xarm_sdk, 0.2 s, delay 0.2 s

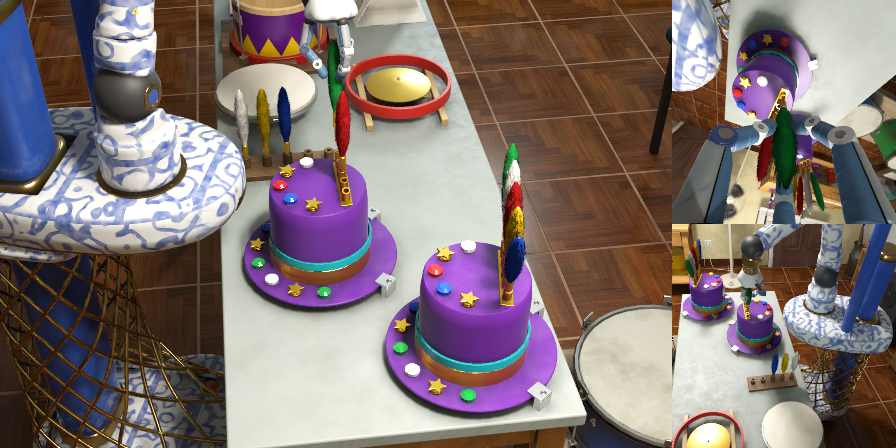R 377 174 350, 9 -32 -94, 98 19 3, 21, tips 0 -18 146, 16 9 146, -16 10 146. Base. Camera 685 -1323 1260, -16 75 -64, 98 19 -2
arm.set_servo_cartesian([377.4, 174.1, 349.8, 178.0, 19.2, 100.4])
arm.set_gripper_position(126)
arm.move_thumb(0.0, -18.0, 146.0)
arm.move_index(16.2, 9.1, 146.0)
arm.move_middle(-16.4, 9.5, 145.8)
base.move(0.0, 0.0, 0.0)

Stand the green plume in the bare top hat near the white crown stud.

arm.set_servo_cartesian([377.7, 172.7, 348.0, 178.0, 19.4, 100.4])
arm.set_gripper_position(39)
arm.move_thumb(0.0, -7.4, 141.4)
arm.move_index(1.2, 0.6, 138.3)
arm.move_middle(-2.2, 1.6, 138.5)
base.move(0.0, 0.1, 0.0)
